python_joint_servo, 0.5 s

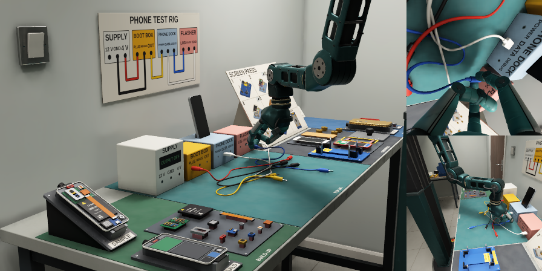R joints 31 10 79 -2 -92 -33, 463 -177 51, 59 3 -81, 81 4 59, 20, tips 0 29 106, 10 6 153, -12 7 155. Torso joints 819. Base. Camera -381 1265 454, 57 -79 -22, -81 -59 -1
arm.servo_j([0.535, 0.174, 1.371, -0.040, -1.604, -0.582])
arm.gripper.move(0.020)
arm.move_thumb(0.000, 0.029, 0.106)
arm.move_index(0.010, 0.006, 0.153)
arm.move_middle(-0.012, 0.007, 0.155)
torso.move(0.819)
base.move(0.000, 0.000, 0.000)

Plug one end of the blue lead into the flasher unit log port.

arm.servo_j([0.513, 0.229, 1.227, -0.040, -1.518, -0.578])
arm.gripper.move(0.005)
arm.move_index(-0.005, -0.002, 0.145)
arm.move_middle(0.004, -0.002, 0.146)
